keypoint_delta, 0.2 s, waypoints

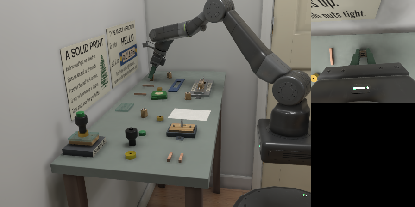R -47 413 1617, -38 92 7, 19 0 98, 19. Base. Camera 441, -2 33 94, 100 6 0

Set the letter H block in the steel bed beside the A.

R500495499500501507499500498 B500500500
